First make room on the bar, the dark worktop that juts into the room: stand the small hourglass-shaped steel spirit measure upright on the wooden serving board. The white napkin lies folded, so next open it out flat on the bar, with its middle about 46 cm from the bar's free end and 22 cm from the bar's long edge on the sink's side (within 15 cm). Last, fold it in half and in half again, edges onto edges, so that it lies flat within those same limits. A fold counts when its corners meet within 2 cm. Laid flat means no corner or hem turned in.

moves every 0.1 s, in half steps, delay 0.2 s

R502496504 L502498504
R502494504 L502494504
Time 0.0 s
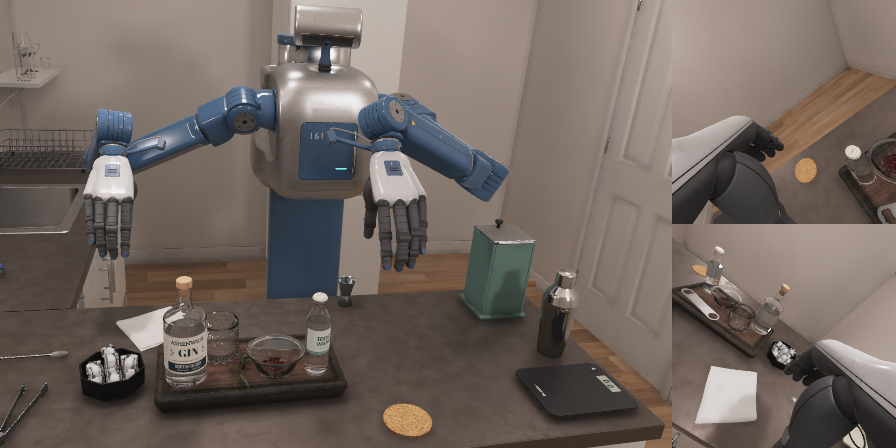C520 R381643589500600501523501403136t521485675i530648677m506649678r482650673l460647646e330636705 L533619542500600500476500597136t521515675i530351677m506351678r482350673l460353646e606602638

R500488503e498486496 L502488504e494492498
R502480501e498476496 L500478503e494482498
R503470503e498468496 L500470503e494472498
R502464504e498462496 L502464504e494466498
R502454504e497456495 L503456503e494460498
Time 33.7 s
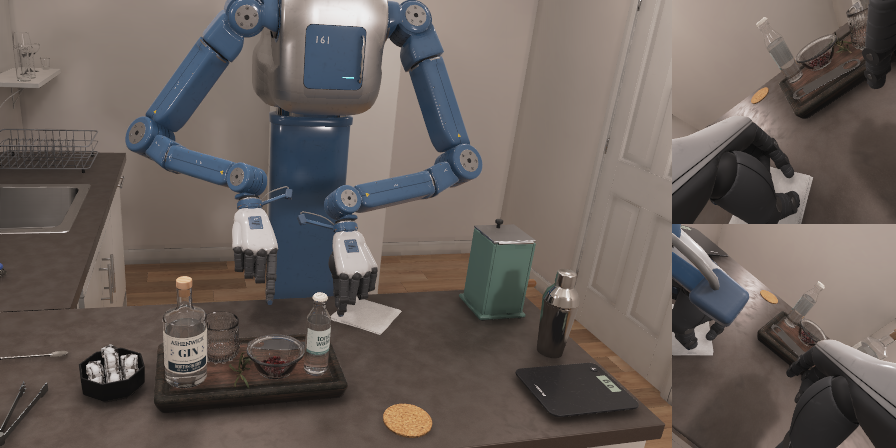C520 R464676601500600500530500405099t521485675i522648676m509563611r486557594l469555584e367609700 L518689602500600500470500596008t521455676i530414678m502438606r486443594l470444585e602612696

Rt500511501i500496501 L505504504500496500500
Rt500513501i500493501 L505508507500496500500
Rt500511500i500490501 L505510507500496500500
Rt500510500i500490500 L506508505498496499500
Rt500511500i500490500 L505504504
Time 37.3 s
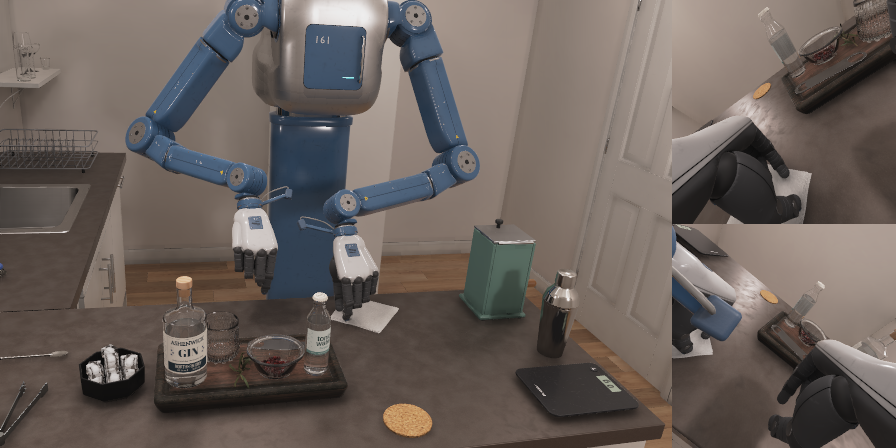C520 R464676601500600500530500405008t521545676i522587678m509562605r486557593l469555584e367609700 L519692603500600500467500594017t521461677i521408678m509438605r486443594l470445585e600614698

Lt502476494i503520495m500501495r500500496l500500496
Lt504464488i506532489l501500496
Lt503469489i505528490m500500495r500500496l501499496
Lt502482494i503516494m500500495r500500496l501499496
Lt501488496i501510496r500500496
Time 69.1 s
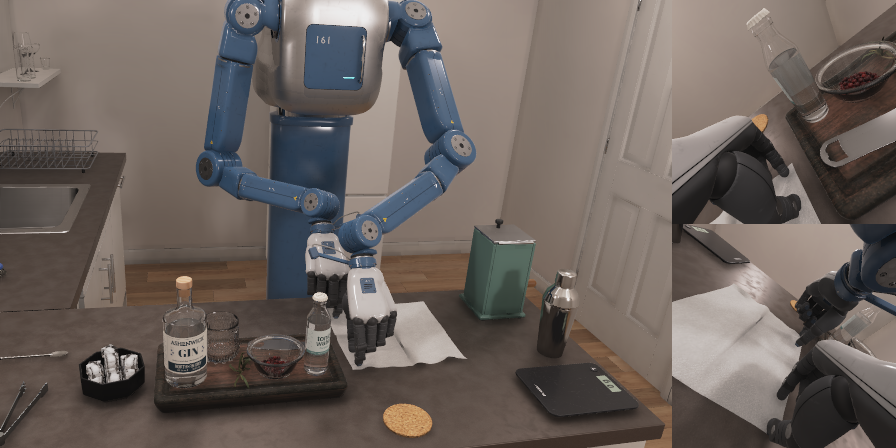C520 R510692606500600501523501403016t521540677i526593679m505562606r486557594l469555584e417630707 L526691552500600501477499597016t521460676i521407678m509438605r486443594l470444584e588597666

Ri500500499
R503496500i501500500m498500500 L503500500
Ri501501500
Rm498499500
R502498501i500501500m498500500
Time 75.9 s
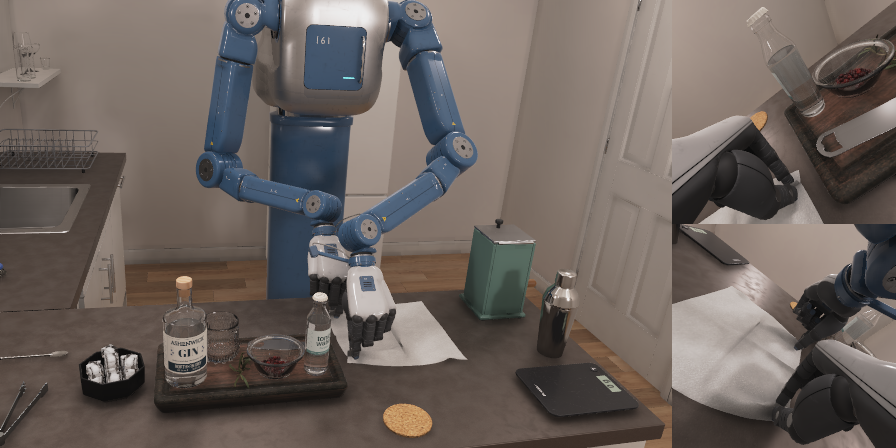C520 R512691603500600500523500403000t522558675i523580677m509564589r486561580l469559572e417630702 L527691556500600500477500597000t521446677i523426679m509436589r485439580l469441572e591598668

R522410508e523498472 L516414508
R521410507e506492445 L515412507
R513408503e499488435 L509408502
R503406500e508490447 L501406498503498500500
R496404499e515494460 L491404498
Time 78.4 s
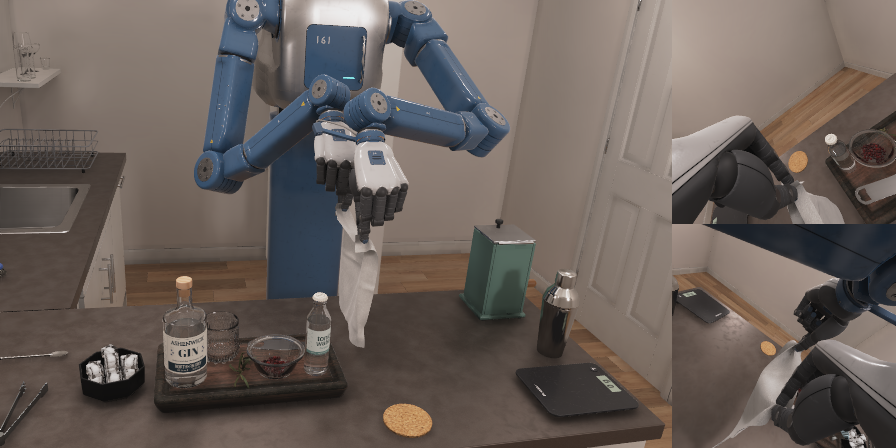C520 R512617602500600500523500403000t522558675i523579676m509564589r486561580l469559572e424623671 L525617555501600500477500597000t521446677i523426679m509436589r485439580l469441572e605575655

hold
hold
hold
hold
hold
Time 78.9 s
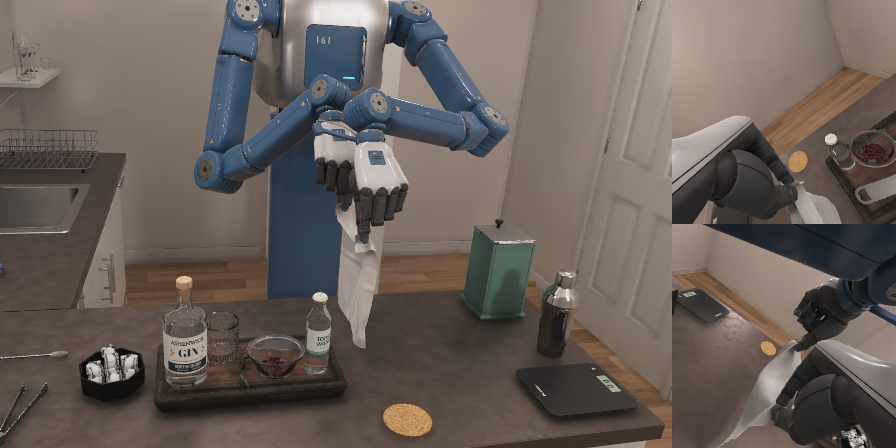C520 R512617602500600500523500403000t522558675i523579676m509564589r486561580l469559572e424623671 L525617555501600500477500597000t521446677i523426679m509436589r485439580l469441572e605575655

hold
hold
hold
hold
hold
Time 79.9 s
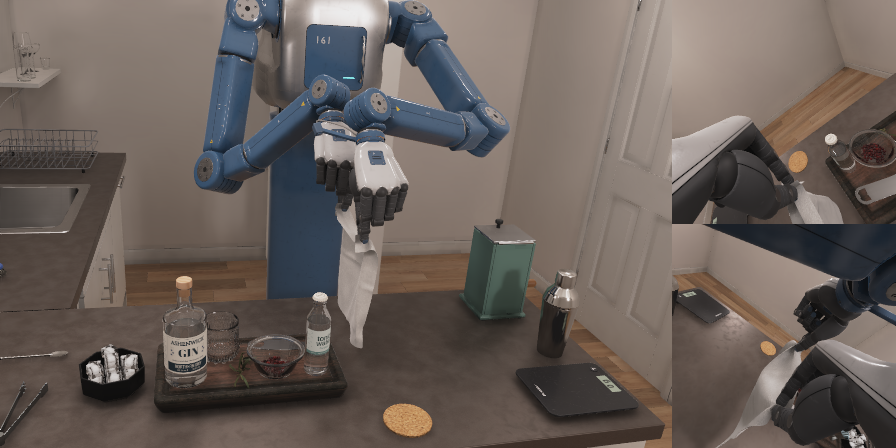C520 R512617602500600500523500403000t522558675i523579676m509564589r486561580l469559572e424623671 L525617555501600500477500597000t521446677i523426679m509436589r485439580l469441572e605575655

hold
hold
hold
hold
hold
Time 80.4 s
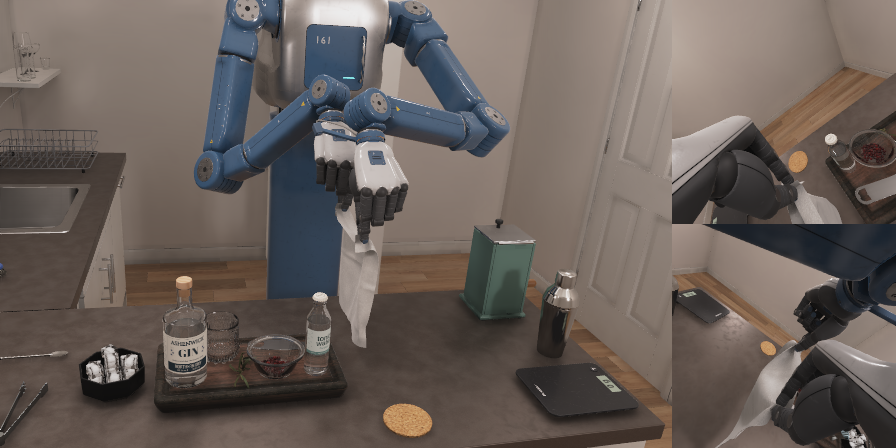C520 R512617602500600500523500403000t522558675i523579676m509564589r486561580l469559572e424623671 L525617555501600500477500597000t521446677i523426679m509436589r485439580l469441572e605575655

hold
hold
hold
R500504503500492500500 L500502503500508500500
R502510501500484500500 L500508503500518500500
R500516500500478500500 L500514503500526500500
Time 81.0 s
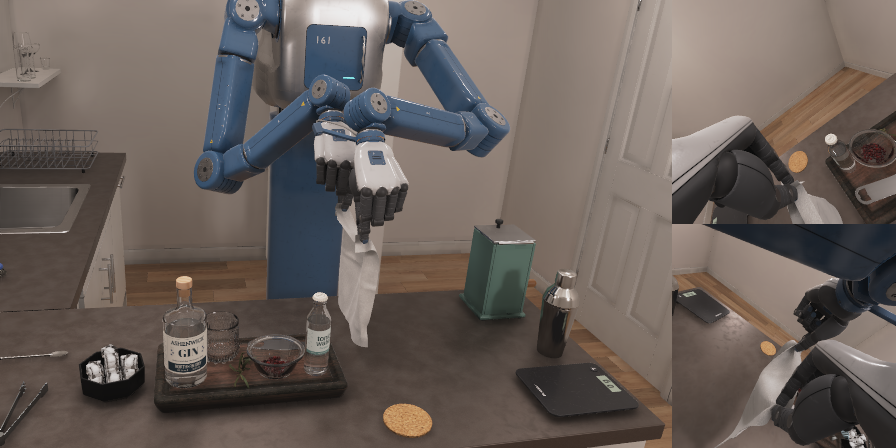C520 R512617602500600500523500403000t522558675i523579676m509564589r486561580l469559572e424623671 L525617555501600500477500597000t521446677i523426679m509436589r485439580l469441572e605575655

R499520502498474499500 L502518504500530503500
R505524504498474499500 L508522506500528503500
R513528506498480499500 L515524507500522503500
R526534509500486500500 L526532509499514502500
R537542512 L540540512499508502500
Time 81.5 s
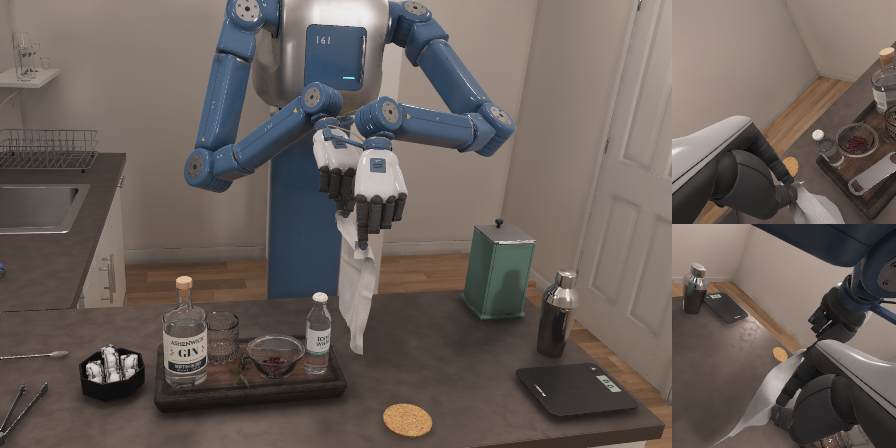C520 R513622602499600500542500409000t522558675i523579676m509564589r486561580l469559572e416622671 L525622555501600500499500600000t521446677i523426679m509436589r485439580l469441572e610575658

R545546514500496497500 L548546514e533510530
R550546515 L551546514
R551548516 L551548514499498502500
R551548516 L551548516499496502500
R554548516 L554550516500494500500
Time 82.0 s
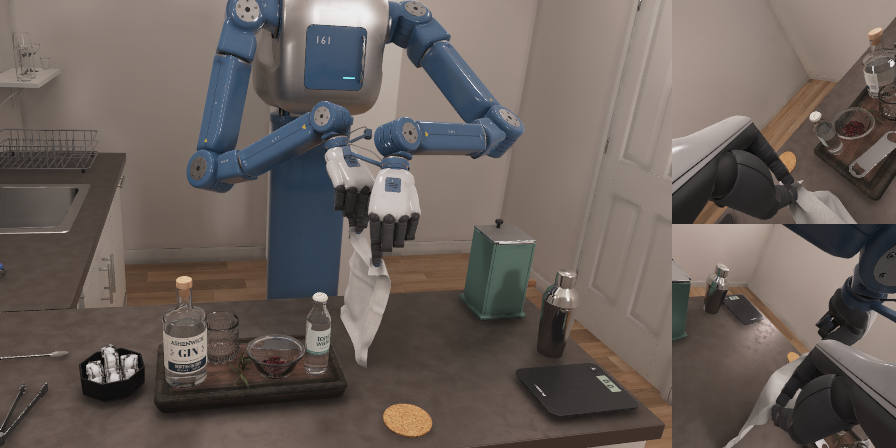C520 R523634605500600500549501413000t522558675i523579676m509564589r486561580l469559572e419623674 L535633557500600500507500600000t521446677i523426679m509436589r485439580l469441572e619578666

R554550516498502499500e522500492 L553548515500494500500
R554550516e515492476 L553552515500494500500
R553550515498502499500e521496487 L554550513500492500500
R553550515e535504505 L551550514500492500500
R553548518498502499500e540506512 L553548515498494499500
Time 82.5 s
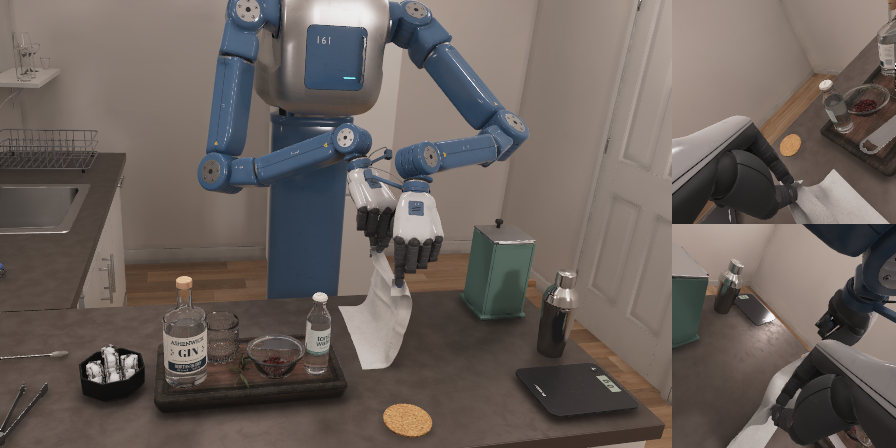C520 R537648608499600500548501412000t522558675i523579676m509564589r486561580l469559572e426624675 L550647561500600500502500600000t521446677i523426679m509436589r485439580l469441572e625582676

R553548518e542506512 L553550518498494499500
R551548516498502499500e542504512 L550548515500494500500
R547542515500502497500e538502511 L544544513500494500500
R538534511 L536534509
R521520507 L521518507498498499500
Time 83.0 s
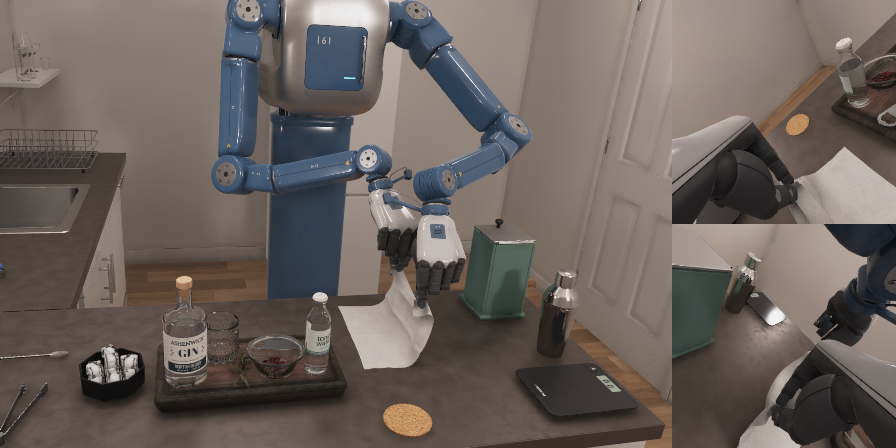C520 R552662612499600500547501412000t522558675i523579676m509564589r486561580l469559572e436626678 L564661565500600501496499600000t521446677i523426679m509436589r485439580l469441572e630585684

hold
hold
hold
hold
hold
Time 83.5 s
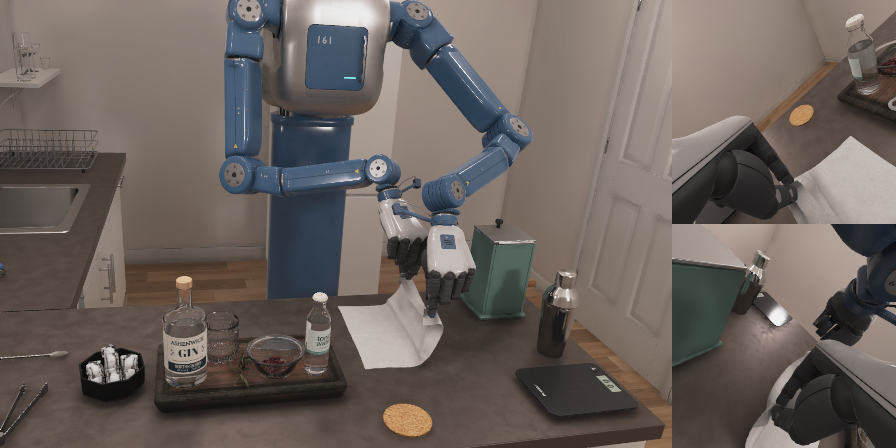C520 R557667613499600500546501411000t522558675i523579676m509564589r486561580l469559572e440626679 L570666566500600500494500600000t521446677i523426679m509436589r485439580l469441572e632586687

hold
R496498502
hold
hold
hold
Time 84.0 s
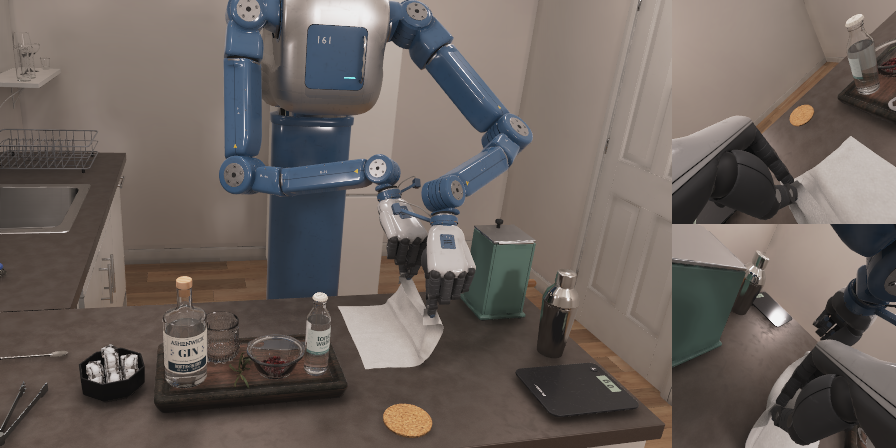C520 R557667613500600500546500411000t522558675i523579676m509564589r486561580l469559572e440626679 L570666566500600500494500600000t521446677i523426679m509436589r485439580l469441572e632586687

hold
R476504498500510500500 L474504497500494500500
R452510492500520500500 L447510492500488500500
R432516488500526500500 L424516489500484500500e437528463
R422518485498528499500 L415518487501484498500e428528459
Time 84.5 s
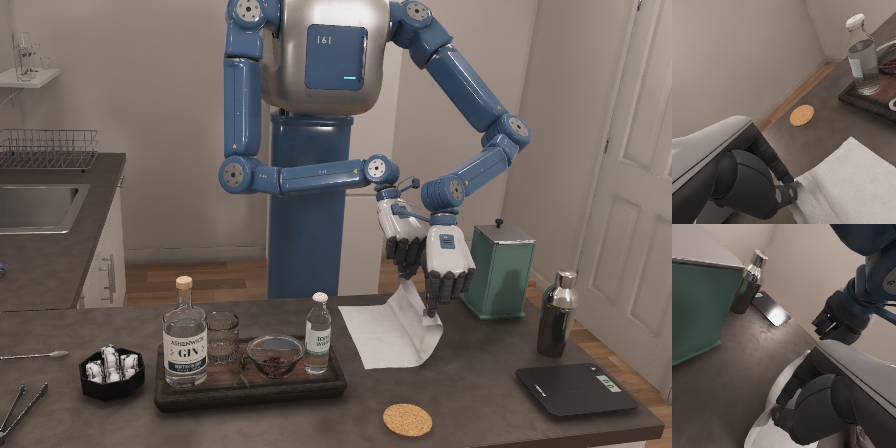C520 R555667613500600500544500410000t522558675i523579676m509564589r486561580l469559572e439626680 L569667565500600500492500600000t521446677i523426679m509436589r485439580l469441572e630587687

R422528488500524500500 L415526487500486497500e422530462
R428534487499518502500 L422534488498490499500e426528467
R436538486499510502500 L432538488498494499500
R442542489499506502500 L439542489
R446544490e459496500 L445544491
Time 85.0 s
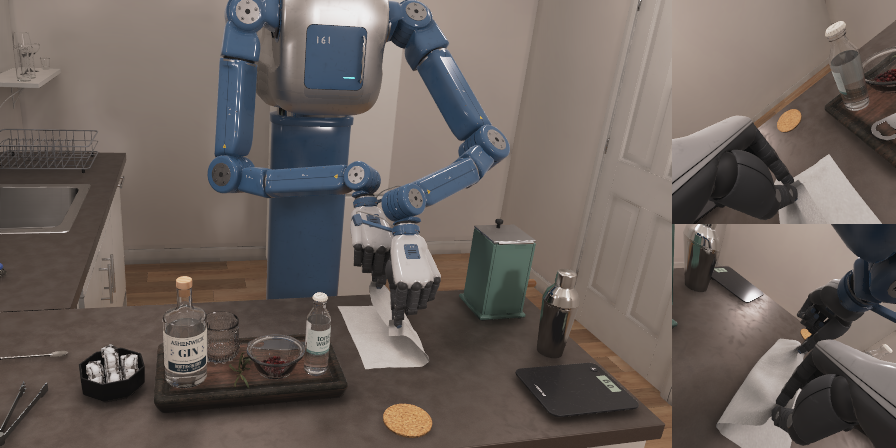C520 R537674609501600500524500403000t522558675i523579676m509564589r486561580l469559572e429629688 L548674561499600501480499598000t521446677i523426679m509436589r485439580l469441572e613595678

R454546493 L452542492
R464544494 L465538495
R478538498500500500500 L476536498
R486534499 L487534500
R492530501 L492528501
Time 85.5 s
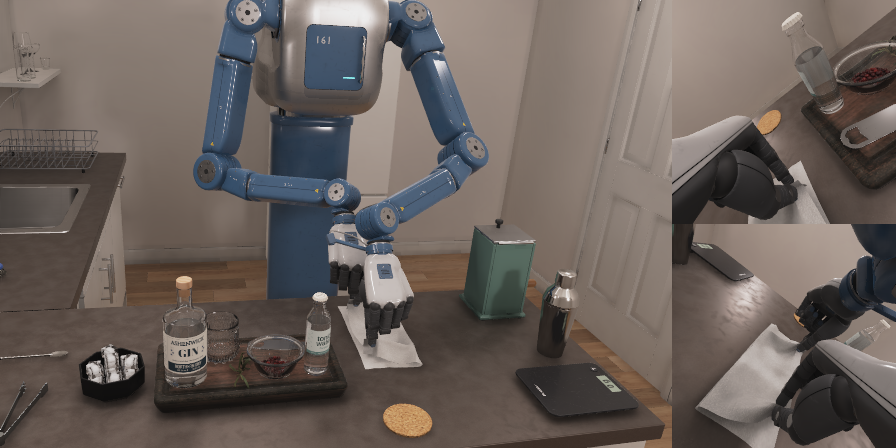C520 R524686606500600500521500402000t522558675i523579676m509564589r486561580l469559572e419628691 L535685558500600501479499598000t521446677i523426679m509436589r485439580l469441572e598600674

R496518502 L497516503
hold
hold
hold
hold
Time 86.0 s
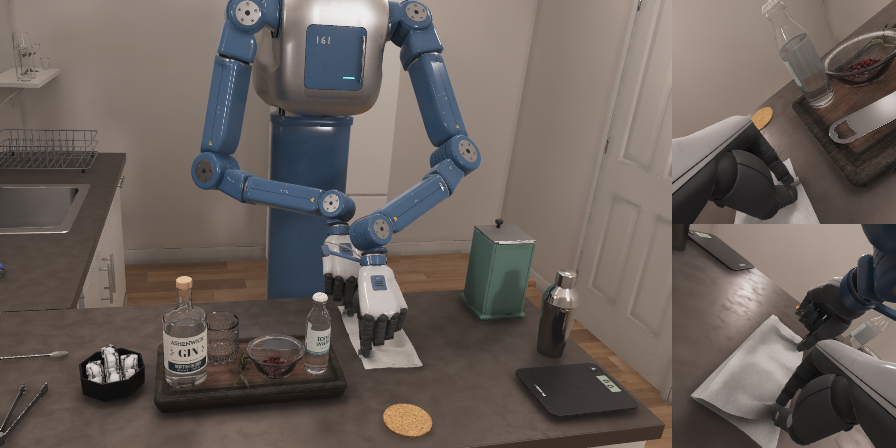C520 R521693605500600500521500402000t522558675i523579676m509564589r486561580l469559572e417628692 L533692558500600500479500598000t521446677i523426679m509436589r485439580l469441572e594602674

hold
R502498501
hold
hold
L499498502
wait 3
R499498504t500499500i500499500m500500502r500499501l500500501 L502498501t501493498i501507498m500501502r500500501l500500501
R499498507t499491501i499506501m500497505r500499502l501498505 L503498497t501503499i500496500m500501507r500502506l500500504
R500498510t499483502i498513502m500496510r500498507l501497509 L504498495t500512499i497481501m500502511r500503512l501503509
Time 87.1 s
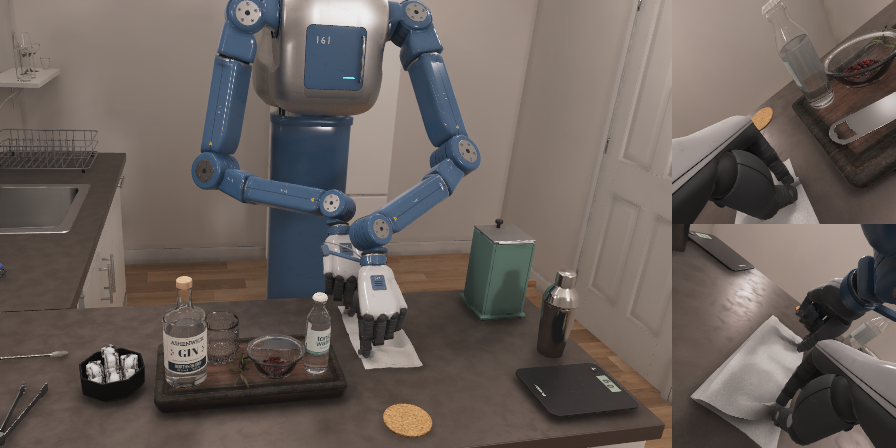C520 R522692605500600500521500402000t522558675i523579676m509564589r486561580l469559572e418628692 L533692558500600500479500598000t521446677i523426679m509436589r485439580l469441572e594602674

R498498509t499482501i498514501m499499514r500497511l501497510 L501496496t500514500i498479501m500500509l501503510
R498498509t500488501 L501498496t500513500i498481499m499500509r500501506
R499498507r500499506l501499503 L502498494t500506500i499490498m499500503r500500503l501501503
R499498507m500501502r500500503l501500502 L504498495i500497499m500500503r500500502l501500502
R498498509 L503498497i500500499m500501502l501500501
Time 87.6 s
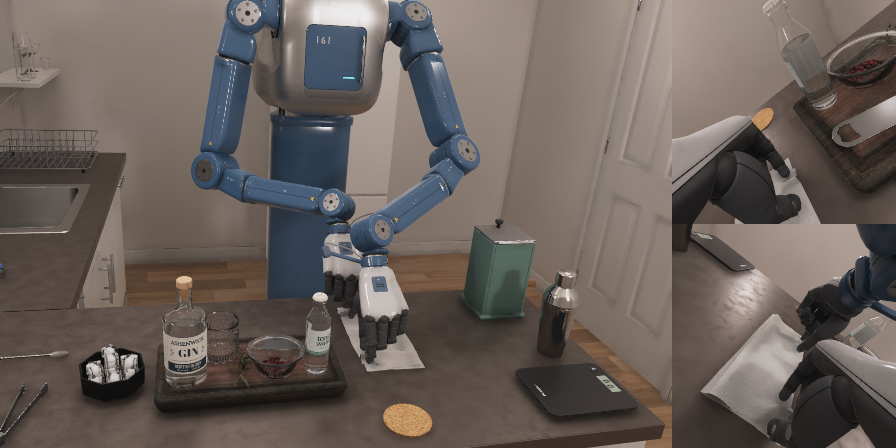C520 R521692607500600500521500402017t521539676i521594678m509561604r486557591l469556583e417628693 L533692556500600500479500598017t521461677i522407679m509437603r486443592l469444583e593601673

R498500509m500500501 L503498497i500501500
R500500510 L502496494
R499498507 Lt500497500i500502500
Ri500499500 Lt501493499i501506499m500500496r500500496l500500497
Lt501492499i501507499l501500496
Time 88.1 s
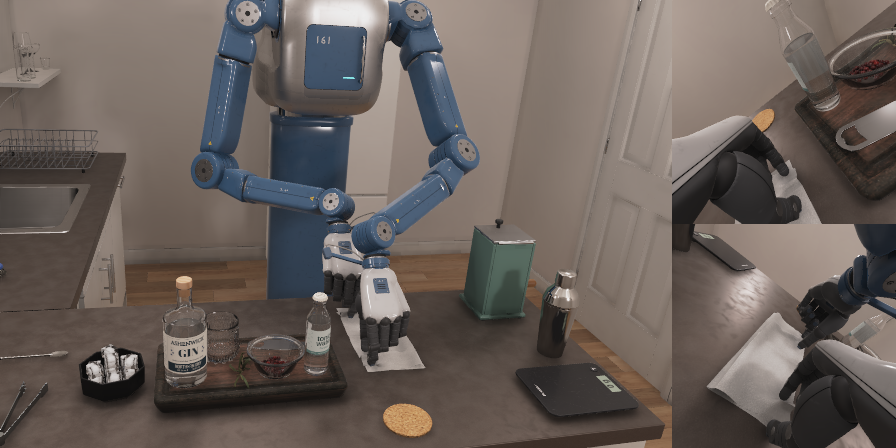C520 R521693609500600500521500402019t521538677i521595678m509562605r486558593l470556585e416628694 L534692554500600500479500598018t521462676i522405678m509438605r486443593l470444585e592601672

Lm500500495r500500496
Lt499505501i498496501m500500503r500500503l500500502
Lt499507501i498494501m500500503r500500503
Li499495501r500500503
Lm500499502r500500502
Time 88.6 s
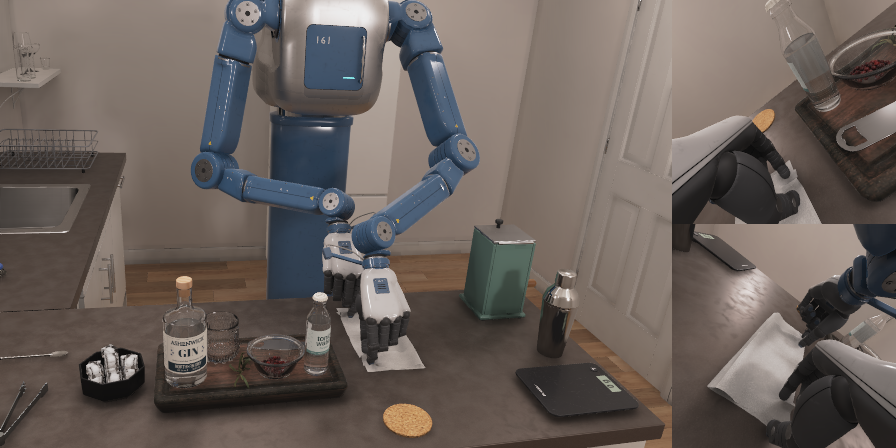C520 R521692609500600500521500402018t521538677i521594678m509562605r486558593l470556585e416628695 L534692554500600500479500598012t522457676i522409678m509439602r486443591l470444583e592601672

Ll501500501
R499488504504500501500 L502494501504498501500r500500501
R498472506509500502500 L500488500509498502500
R493470512513498503500 L498486499512500502500
R487484523516498503500 L498490499513500503500
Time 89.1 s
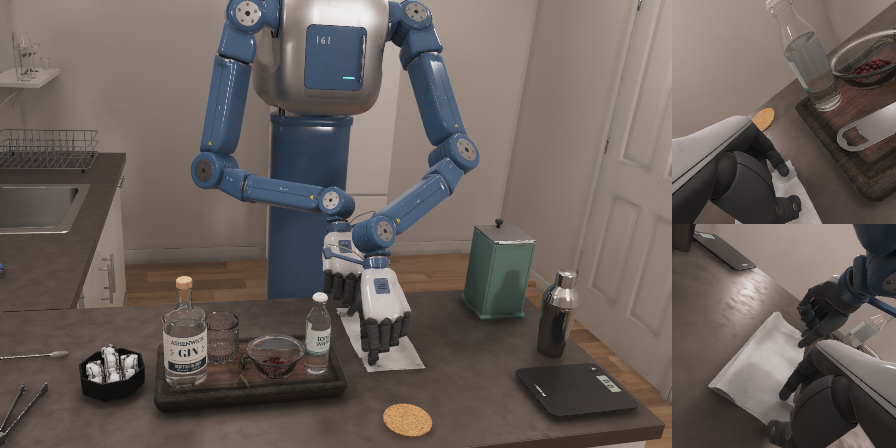C520 R521691610499600502521502402018t521538677i521594678m509562605r486558593l470556585e416628694 L534691554499600502478498597018t521461676i522406678m509438605r486443594l470444585e592601672

R487502525515500504500 L499496502513500503500
R492518519512500502500 L499500502510500503500
R497518510507500501500 L499500502506500502500
hold
hold
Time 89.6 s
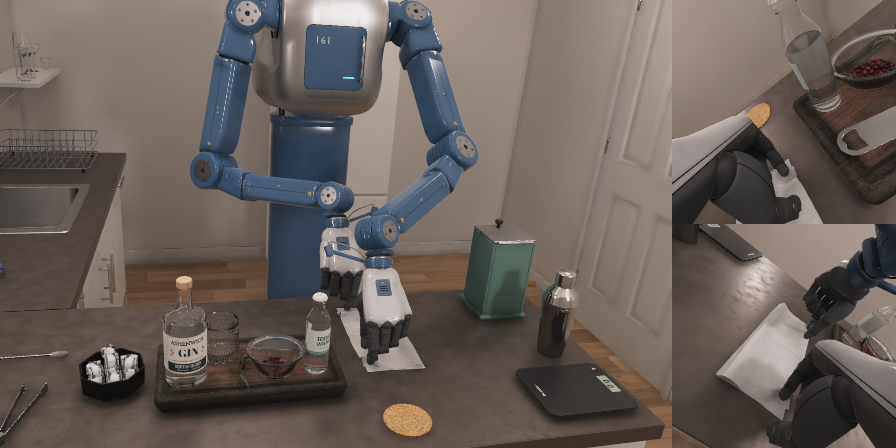C520 R518691615498599513521514403018t521538677i521594678m509562605r486558593l470556585e416628693 L534691554497599513478487597018t521461676i522406678m509438605r486443594l470444585e590598668

hold
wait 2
L499500502
R500500503
R500502503m499500500 L500500503
L500500503
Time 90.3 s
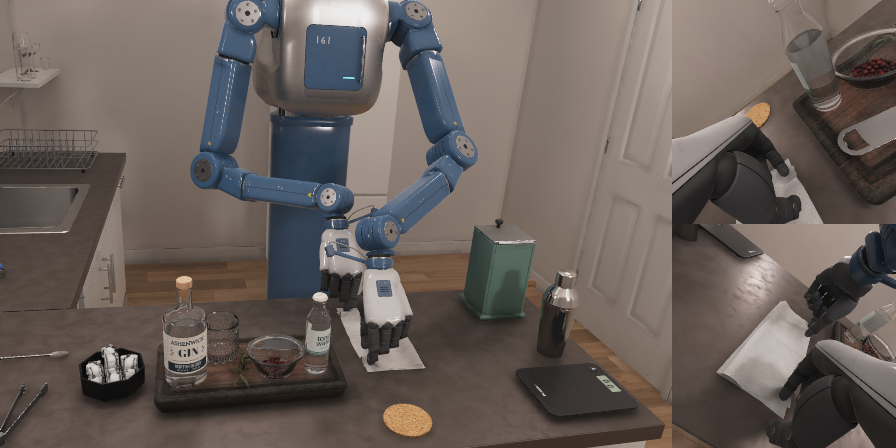C520 R518691615497599514521514403018t521538677i521594678m509562605r486558593l470556585e416628693 L534691554497599513478486597018t521461676i522406678m509438605r486443594l470444585e589598667

hold
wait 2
R499500502 L500500503i499500499
hold
R499500502 L500500503
R500500503
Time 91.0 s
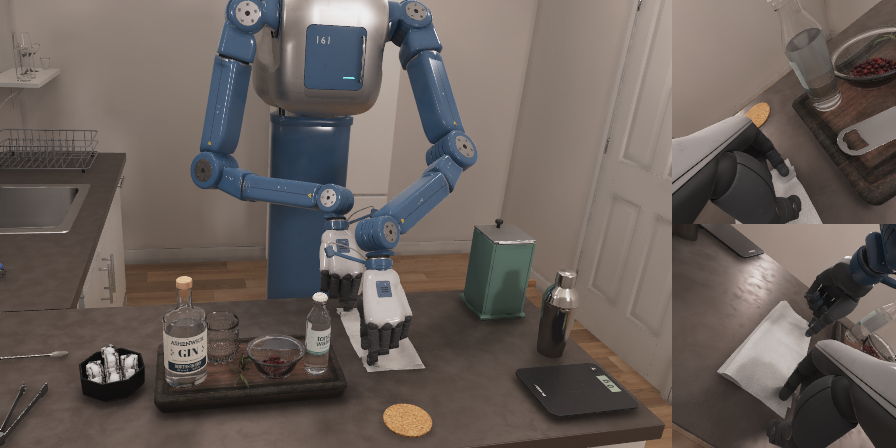C520 R518692615497599514521514403018t521538677i522594678m508561605r486558593l470556585e416628693 L534691554497599513478487597018t521461676i522406678m509438605r486443594l470444585e589598667

hold
Rm500500501
Li499499501
Li500499501
R499500502
Ri499500500 L500500503
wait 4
R500500503 L500500500i499498501
R499500507 L503500497
R500500513i499501501 L504500493
